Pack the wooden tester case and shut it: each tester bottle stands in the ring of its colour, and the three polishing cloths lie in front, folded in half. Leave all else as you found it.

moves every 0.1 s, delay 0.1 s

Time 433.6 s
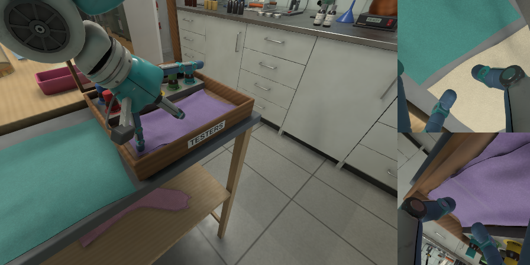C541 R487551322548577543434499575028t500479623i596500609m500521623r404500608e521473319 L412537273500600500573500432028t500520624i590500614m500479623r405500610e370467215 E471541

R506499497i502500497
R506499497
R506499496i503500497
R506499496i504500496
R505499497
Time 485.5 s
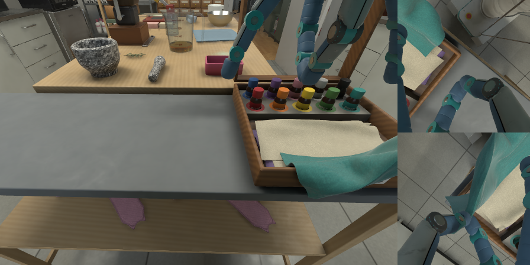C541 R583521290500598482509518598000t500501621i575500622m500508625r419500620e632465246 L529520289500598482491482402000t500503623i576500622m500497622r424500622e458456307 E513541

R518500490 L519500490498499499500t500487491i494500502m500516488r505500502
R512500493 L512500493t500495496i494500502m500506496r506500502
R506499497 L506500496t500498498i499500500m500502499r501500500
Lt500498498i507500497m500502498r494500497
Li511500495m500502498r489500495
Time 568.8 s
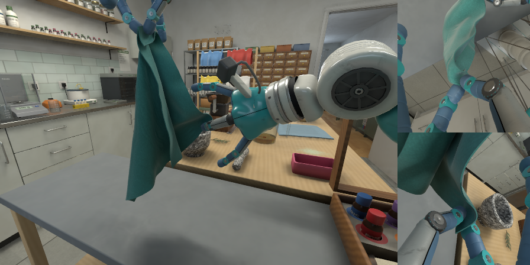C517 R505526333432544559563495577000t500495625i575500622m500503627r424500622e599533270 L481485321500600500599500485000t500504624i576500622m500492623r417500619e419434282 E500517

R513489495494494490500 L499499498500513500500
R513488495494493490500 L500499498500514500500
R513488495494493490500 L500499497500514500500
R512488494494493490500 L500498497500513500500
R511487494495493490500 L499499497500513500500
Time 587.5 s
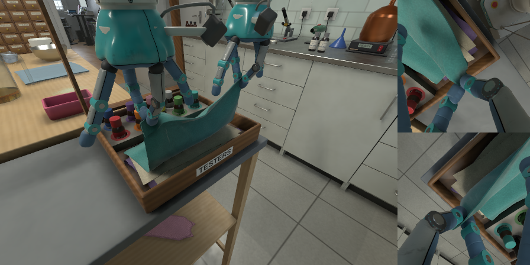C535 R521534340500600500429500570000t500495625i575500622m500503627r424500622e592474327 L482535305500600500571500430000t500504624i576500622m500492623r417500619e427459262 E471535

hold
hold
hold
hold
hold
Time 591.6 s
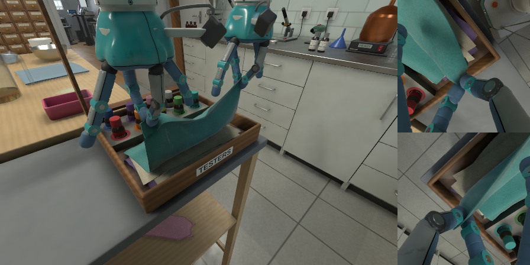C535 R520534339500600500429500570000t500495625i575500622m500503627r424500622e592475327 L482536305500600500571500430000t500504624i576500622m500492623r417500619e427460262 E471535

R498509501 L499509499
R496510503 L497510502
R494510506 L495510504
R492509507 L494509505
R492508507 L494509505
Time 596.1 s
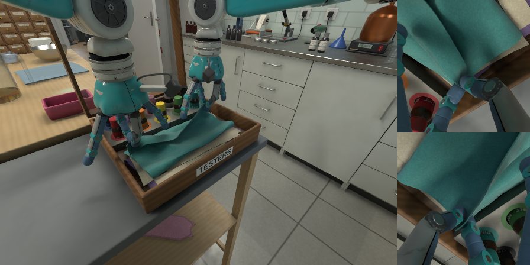C535 R504556356500600500429500570000t500495625i575500622m500503626r424500622e570489330 L467557319500600500571500430000t500504624i576500622m500492623r417500619e427477263 E471535

hold
hold
hold
hold
hold
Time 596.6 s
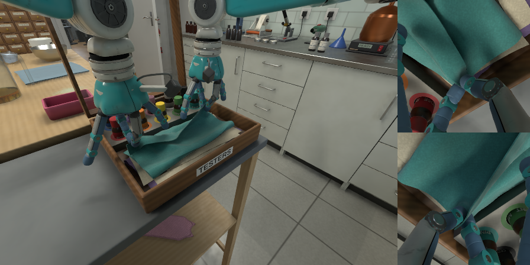C535 R504556356500600500429500570000t500495625i575500622m500503626r424500622e570489330 L467557319500600500571500430000t500504624i576500622m500492623r417500619e427477263 E471535

Rt500527479i501500500m500459465 Lt500475481m500533472r497500498
Rt500518487i507500497m500472479r493500497 Lt500484488i507500497m500524483r494500496
Rt500501496i513500493m500494492r486500492 Lt500500496i516500491m500506495r494500495
Rt500491499i516500491m500509496r484500490 Lt500508499i515500490m500495500r490500492
Rt500491499i513500491m500513497r486500490 Lt500509500i511500492m500493501
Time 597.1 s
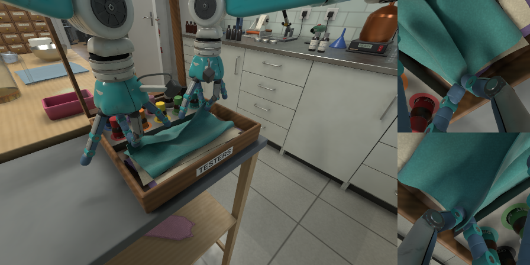C535 R504556356500600500429500570000t500493622i586500616m500505625r413500616e570489330 L467557319500600500571500430001t500507622i589500615m500493621r413500616e428477263 E471535

Rt500491500i510500492m500512496r490500493 Lt500508501m500492502r492500493
Rt500497500i506500495m500507500 Lt500503501i504500496m500496501r494500495
Rm500502501 Li504500497m500499500
Rt500501501m500499502 Lr495500496
Rm500498501 Lr497500497
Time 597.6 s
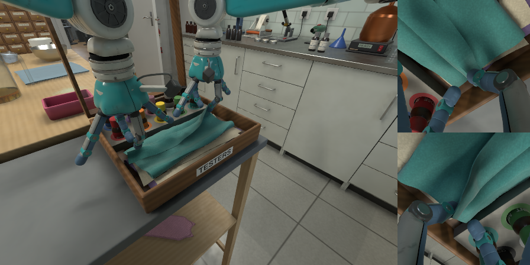C535 R504556356500600500429500570016t500486623i596500608m500515623r405500610e570489330 L467557319500600500571500430014t500514623i592500612m500486623r407500611e427477263 E471535

Rt500501500 Li503500497r497500497
Li503500497
Rr498500498 Li503500497
Li502500498
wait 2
R501494499t500496500m500504500 L500495499t500503500i502500498m500497500
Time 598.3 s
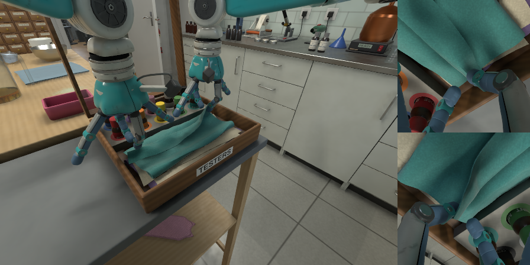C535 R504556356500600500429500570013t500487623i596500608m500513623r405500610e570489330 L467557319500600500571500430014t500514623i592500612m500486623r404500608e427477263 E471535

R501490499 L500490499i502500498
R501484499t500497500 L501484499i502500498
R501480498 L502479498
R503476497 L502476497
R504475495e506484502 L502475496
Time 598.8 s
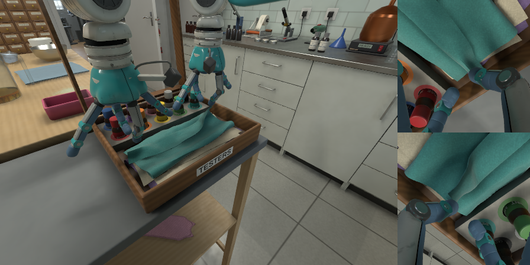C535 R504550356500600500429500570020t500483623i596500608m500517623r405500610e572486331 L468551318500600500571500430019t500516623i590500614m500484623r404500608e426473263 E471535

R507475492e510484501 L503475494
R508477489 L504476491
R509477488 L505476490
R510478488 L504477490
R509479488 L504478490e498482498
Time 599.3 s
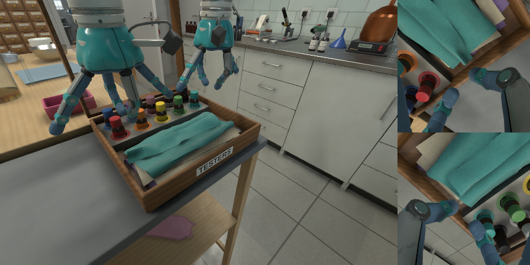C535 R508538352500600500429500570021t500483623i596500608m500517623r405500610e577479331 L469538315500600501571500430020t500517623i590500614m500484623r404500608e423464262 E471535

R508481490 L504480491
R507485492 L504485493
R504490494 L503489495
R502495497
hold
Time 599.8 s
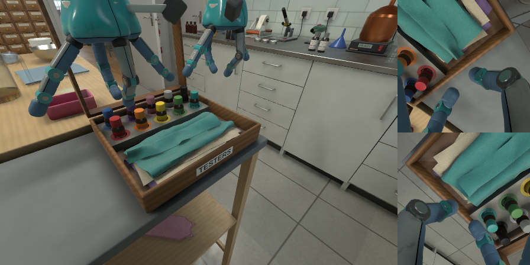C535 R511530347500600500429500570021t500483623i596500608m500517623r405500610e582474330 L471529311500600500571500430020t500517623i590500614m500484623r404500608e422457261 E471535

hold
hold
R498499497502500498500 L497498495
R495500495503500497500 L493497490
R491501491505500495500 L487496483
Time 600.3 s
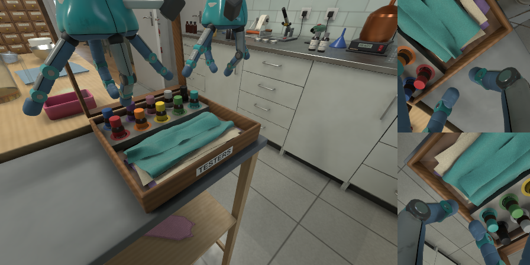C535 R511530347501600502429500570021t500483623i596500608m500517623r405500610e581474330 L470529310500600500571500430020t500517623i590500614m500484623r404500608e421457260 E471535

R488502488507501493500 L483495478
R486502486508501491500 L480494474
R485503485509501491500 L479493472
R485503485509501491500 L479494472
R485504485509501490500 L479494472
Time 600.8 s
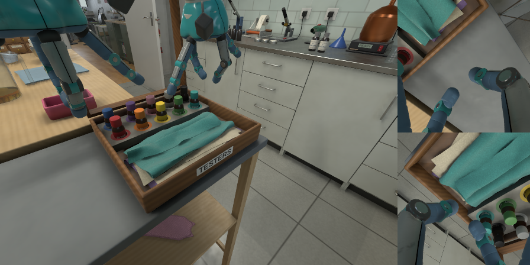C535 R504532341516598515430500571021t500483623i596500608m500517623r405500610e570475332 L460527297500600501571501430020t500517623i590500614m500484623r404500608e408452254 E471535

R485504486509501490500 L478494471
R485504486509501491500e463495497 L478495471
R485503485509501491500e461488495 L479496472
R486503485509501491500e460487493 L479497472e478492477
R486505485509501490500e460490490 L478498472e479493476
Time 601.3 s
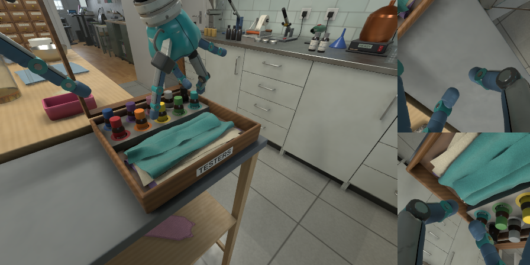C535 R496534334533589531431500573021t500483623i596500608m500517623r405500610e550473331 L448525282500600501571500430020t500517623i590500614m500484623r404500608e394447243 E471535

R486505486509501490500e459491487 L478499472e479495475
R487509488508501491500e462495486 L478501472
R490513490507501493500e466499486 L478501472
R493516492504501496500e475500489 L478501472
R496517495e487504493 L478501472
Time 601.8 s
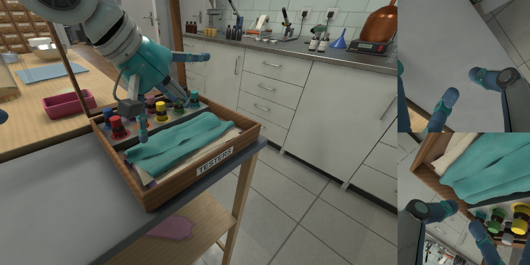C535 R489539328547577543433500574021t500483623i596500608m500517623r405500610e529469324 L436526267500600501571500430020t500517623i590500614m500484623r404500608e383445229 E471535

R498516497 L479501474
R500516498 L482501477
R500512498 L486501482
R500507499 L491500488
L496499494
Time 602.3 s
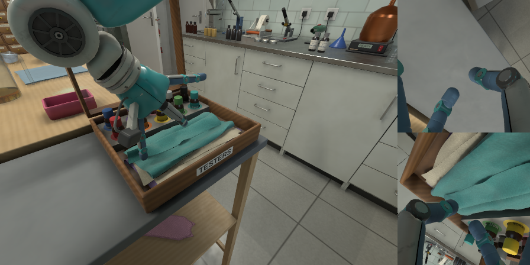C535 R488548327548577543433500574021t500483623i596500608m500517623r405500610e525473321 L426527256500600500571500430020t500517623i590500614m500484623r404500608e375445213 E471535

R501500500
hold
hold
R500500500
R499501501
R497501502
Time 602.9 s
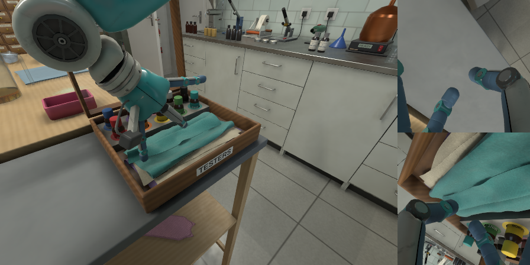C535 R488549327548577543433500574021t500483623i596500608m500517623r405500610e524474321 L425527255500600500571500430020t500517623i590500614m500484623r404500608e374445212 E471535

R496500504
R494499506
R494498507
R493498507
R493499507
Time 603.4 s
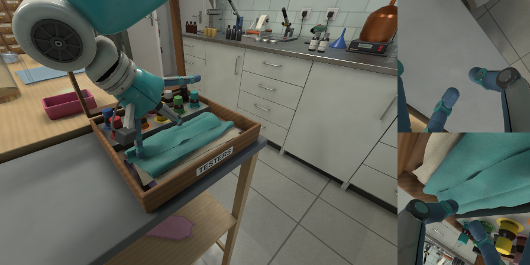C535 R485549330548577543433500574021t500483623i596500608m500517623r405500610e523475320 L425527255500600500571500430020t500517623i590500614m500484623r404500608e374445212 E471535

R494499507
R495498507
R494498508
R494498508
R495498507
